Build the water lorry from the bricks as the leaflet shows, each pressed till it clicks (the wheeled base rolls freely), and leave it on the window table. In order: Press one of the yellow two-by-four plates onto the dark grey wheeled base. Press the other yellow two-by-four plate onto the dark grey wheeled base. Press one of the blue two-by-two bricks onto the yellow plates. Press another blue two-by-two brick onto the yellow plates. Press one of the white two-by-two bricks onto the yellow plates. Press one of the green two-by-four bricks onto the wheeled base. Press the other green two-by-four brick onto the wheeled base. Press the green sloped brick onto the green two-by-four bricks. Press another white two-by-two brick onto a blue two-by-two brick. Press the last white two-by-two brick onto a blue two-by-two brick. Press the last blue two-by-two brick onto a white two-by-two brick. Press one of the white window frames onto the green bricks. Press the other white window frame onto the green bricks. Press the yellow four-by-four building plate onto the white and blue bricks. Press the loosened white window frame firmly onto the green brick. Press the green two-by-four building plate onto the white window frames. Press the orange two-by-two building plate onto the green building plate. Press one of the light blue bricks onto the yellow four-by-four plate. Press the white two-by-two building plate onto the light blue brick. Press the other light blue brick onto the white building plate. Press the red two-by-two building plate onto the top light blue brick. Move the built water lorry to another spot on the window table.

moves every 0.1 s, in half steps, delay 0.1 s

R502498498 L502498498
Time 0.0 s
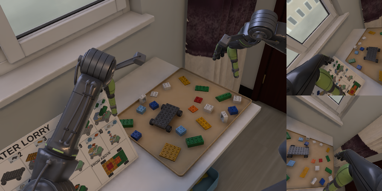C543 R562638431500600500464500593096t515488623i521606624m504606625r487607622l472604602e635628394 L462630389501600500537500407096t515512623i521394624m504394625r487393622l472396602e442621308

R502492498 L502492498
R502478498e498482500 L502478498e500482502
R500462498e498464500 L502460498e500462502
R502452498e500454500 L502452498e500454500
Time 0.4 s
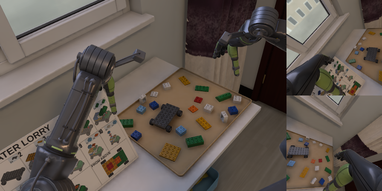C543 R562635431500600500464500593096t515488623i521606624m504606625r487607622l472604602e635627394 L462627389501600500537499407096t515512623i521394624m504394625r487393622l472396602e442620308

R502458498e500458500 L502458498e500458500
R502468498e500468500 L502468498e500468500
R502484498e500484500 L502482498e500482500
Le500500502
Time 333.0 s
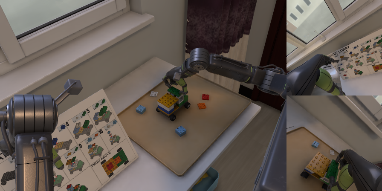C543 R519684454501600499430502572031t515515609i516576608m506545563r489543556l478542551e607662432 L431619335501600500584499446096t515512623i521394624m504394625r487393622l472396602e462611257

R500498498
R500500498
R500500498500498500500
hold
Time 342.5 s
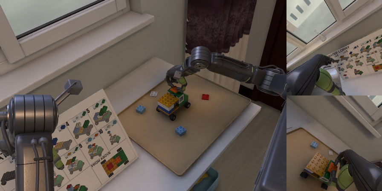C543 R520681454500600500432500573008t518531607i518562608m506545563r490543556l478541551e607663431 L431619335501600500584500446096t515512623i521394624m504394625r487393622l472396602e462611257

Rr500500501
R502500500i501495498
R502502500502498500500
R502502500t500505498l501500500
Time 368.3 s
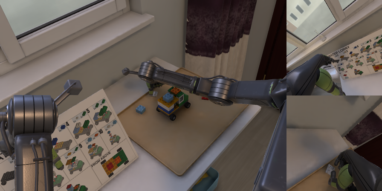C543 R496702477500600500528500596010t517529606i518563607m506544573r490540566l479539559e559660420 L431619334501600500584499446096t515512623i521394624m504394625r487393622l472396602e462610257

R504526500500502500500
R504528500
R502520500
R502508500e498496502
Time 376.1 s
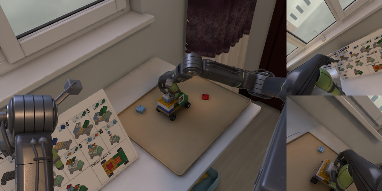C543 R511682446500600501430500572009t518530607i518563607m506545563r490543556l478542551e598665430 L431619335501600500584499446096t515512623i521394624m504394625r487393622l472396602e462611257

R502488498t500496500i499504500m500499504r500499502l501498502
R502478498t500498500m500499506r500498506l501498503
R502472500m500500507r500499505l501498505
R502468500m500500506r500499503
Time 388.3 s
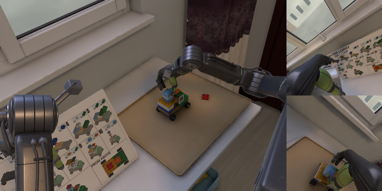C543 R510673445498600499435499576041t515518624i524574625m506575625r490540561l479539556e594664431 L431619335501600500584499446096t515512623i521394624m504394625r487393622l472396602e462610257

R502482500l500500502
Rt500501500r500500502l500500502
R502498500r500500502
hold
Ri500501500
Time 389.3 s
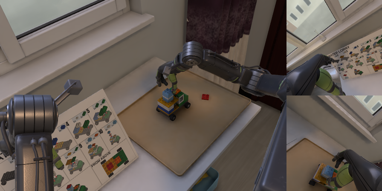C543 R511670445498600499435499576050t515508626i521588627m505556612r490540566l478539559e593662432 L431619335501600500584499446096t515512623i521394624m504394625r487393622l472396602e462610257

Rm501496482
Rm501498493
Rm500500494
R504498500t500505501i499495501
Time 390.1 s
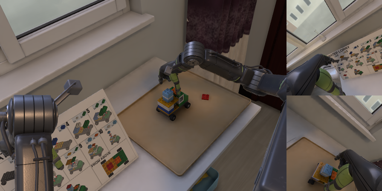C543 R513671447498600499437499578055t515498624i515592626m506544574r490540566l478539559e596662432 L431619335501600500584499446096t515512623i521394624m504394625r487393622l472396602e462611257

R563538527500538498500t500512485i500490486
R563538527500542500500t501510485i501489483
R559538526502544500500t501511489i501491489
R557538524502546498500t501512495i501490495
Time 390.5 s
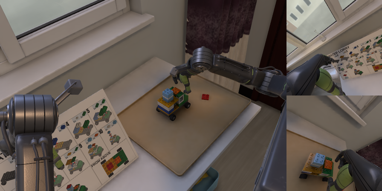C543 R526679453498600499459500591034t516513612i515580613m506544574r490540566l478539559e607664431 L431619335501600500584499446096t515512623i521394624m504394625r487393622l472396602e462611257

R557538522500546496500i501490499
R557538524500544498500t501506499i501494500
R559540524500544498500t501505499i501495499
R561540525500544498500t500499499i501496498r500500499
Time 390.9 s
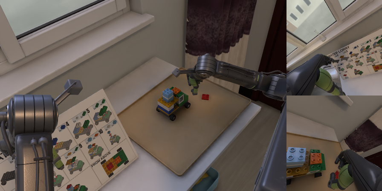C543 R539688458499600500493500600017t517525607i517569608m506544574r490540566l478539559e613667427 L431619335501600500584499446096t515512623i521394624m504394625r487393622l472396602e462611257

R559542526500538498500i500498500r499500500
R557544524500532498500t500501500
R542536517502522498500t500502500i500499500r500500501
R525526509502512500500t501508498i502492497m500500498r500500499l501500499
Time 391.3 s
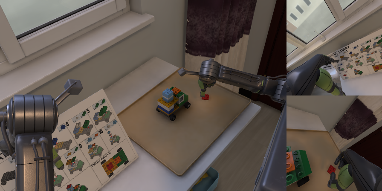C543 R552698464500600500523500597015t517525606i517566608m506544574r490540565l478539559e619670423 L431619335501600500584499446096t515512623i521394624m504394625r487393622l472396602e462611257

R512512503t500501500i500499500m500500501r500500501l501500500
Rm500500501
R500498498t500498501r500500501
hold
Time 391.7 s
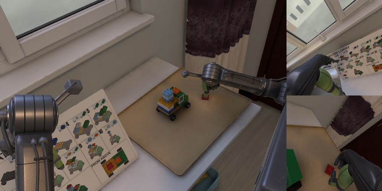C543 R555702466500600500528500596010t517529606i518564607m506544574r490540566l479539559e621670422 L431619335501600500584499446096t515512623i521394624m504394625r487393622l472396602e462611258

Ri500501500
hold
R502502498
R502508500
R502518500
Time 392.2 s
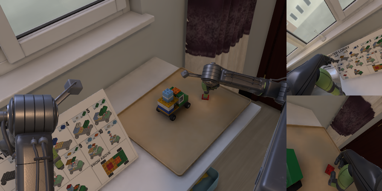C543 R555702466500600500528500596012t517528606i518566608m506544574r490540566l479539559e621670422 L431619335501600500584499446096t515512623i521394624m504394625r487393622l472396602e462611258

R500524500e504500498
R500524500500498500500
R502516500
R502510498500500500500
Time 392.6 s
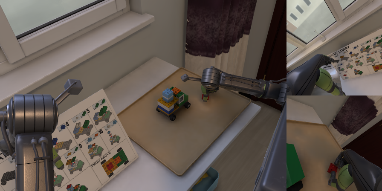C543 R555708466500600500527500596012t517528606i518566608m506544574r490540566l479539559e622671421 L431619335501600500584499446096t515512623i521394624m504394625r487393622l472396602e462610257

hold
hold
hold
Rt500505500i500496501
hold
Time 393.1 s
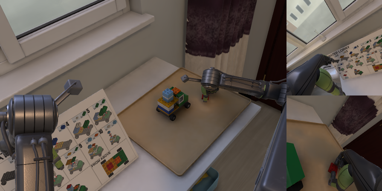C543 R555708466500600501527499596011t517528606i518565607m506544574r490540566l479539559e622671421 L431619335501600500584499446096t515512623i521394624m504394625r487393622l472396602e462611258

Rt500501500
Ri500500501
Rt501503499i501497499m500500499r500500499
Rt501507498i501495498m500500497r500500497l500500497
Rt501509497i501493497
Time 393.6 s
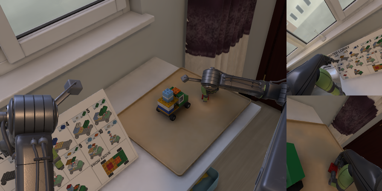C543 R555708466500600501527499596009t517529606i518563607m506544574r490540566l479539559e622671421 L431619335501600500584499446096t515512623i521394624m504394625r487393622l472396602e462611258

Rm500500497r500500497
Ri501492497m500500497r500500497l501500498
Rm500500497l501501498
R502500498m500500497r500500497l501501498
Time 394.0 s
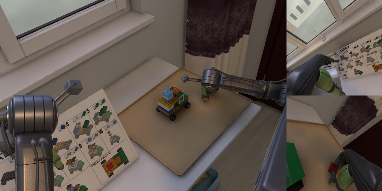C543 R555708466500600500527500596009t517530606i518563607m506544570r490540562l479540556e622671421 L431619334501600500584499446096t515512623i521394624m504394625r487393622l472396602e462611258

R502494498t501509496m500500497r500500497l500500498
R502482498i501491497m500500497l500500498
R502466500t501506498i501495498m500500497r500501497l500500498
R494446497500496500500t501503499i501497499m500500497l500501498
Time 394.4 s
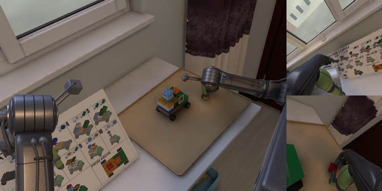C543 R555706466500600500527500596008t517531606i518562608m506544566r490540559l479540553e622671421 L431619335501600500584499446096t515512623i521394624m504394625r487393622l472396602e462611258

R483426490500490500500m500501498
R468420483500482500500r500502499
R453432479500470500500t500503498
R445444474500458500500
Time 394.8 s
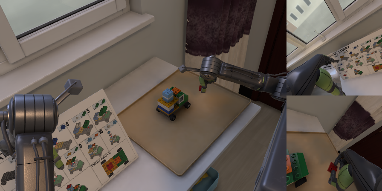C543 R550691463500600500517500599008t518531607i518562608m506545564r490542557l478541552e618668425 L431619335501600500584499446096t515512623i521394624m504394625r487393622l472396602e462610257

R443454472498454500500i500496498
R443460472498454500500m500500501
R443464472500452502500
R441468472500452502500e477486515
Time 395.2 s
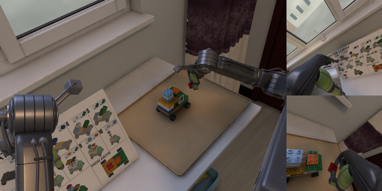C543 R537681457501600500482500598008t518531606i518562608m506545564r490542557l478541552e612665429 L431619335501600500584499446096t515512623i521394624m504394625r487393622l472396602e462610257

R440470470498452502500
R438470469498454502500
R436470469500456500500t500504498i501495497m500500499
R436474469500460500500t500503499i501496498
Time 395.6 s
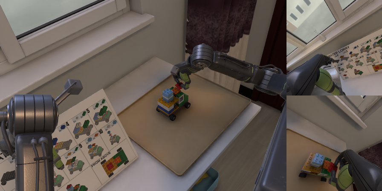C543 R523675451501600500448501585008t518531606i518562608m506545564r490543557l478541552e605662432 L431619335501600500584499446096t515512623i521394624m504394625r487393622l472396602e462610257

R440482470500470502500
R453492477500480502500
R477504489m500500501
R493510495
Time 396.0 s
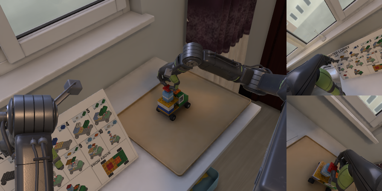C543 R511672446501600500432500573008t518531607i518562608m506545564r490543557l478541552e595662432 L431619335501600500584499446096t515512623i521394624m504394625r487393622l472396602e462610257

hold
hold
hold
R504500500502496502500
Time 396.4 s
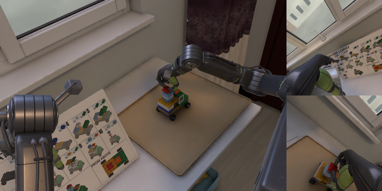C543 R511674445500600500432500573008t518531607i518562608m506545565r490543557l478541552e594662432 L431619335501600500584499446096t515512623i521394624m504394625r487393622l472396602e462610257

R506504501502492502500
R504502500502494502500
R502500500
R502500500
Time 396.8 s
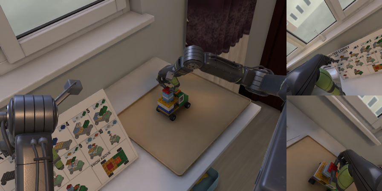C543 R511674446499600502429498571008t518531607i518562608m506545565r490543557l478541552e596663432 L431619335501600500584499446096t515512623i521394624m504394625r487393622l472396602e462610257

R502502500
R502500500500496500500
R500500500500494500500
R502500500500502500500
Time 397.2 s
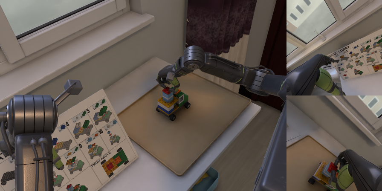C543 R511675446499600502428498569008t518531607i518562608m506545565r490543557l478541552e597663432 L431619335501600500584499446096t515512623i521394624m504394625r487393622l472396602e462610257

R504500498500510500500t499503498
R502500498500506500500m500500499
R500502500500498500500
R502502500500496500500t500504498i501495497
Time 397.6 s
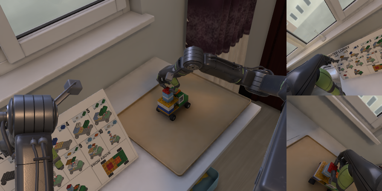C543 R511675446499600502430498571008t517531606i518563608m506545564r490543557l478541552e596663432 L431619335501600500584499446096t515512623i521394624m504394625r487393622l472396602e462610257

R502504500t500505498i501494497l500501500
Rt500506498i501493497m500500499r499501499
Ri501492496l500501499
Rt500508497i502491496
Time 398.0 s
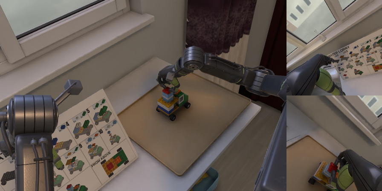C543 R511675446499600502429498571008t518531606i518562607m506545563r490543556l478542551e597663432 L431619334501600500584500446096t515512623i521394624m504394625r487393622l472396602e462610257

hold
hold
hold
R502510500498500498500t499510496i501490495
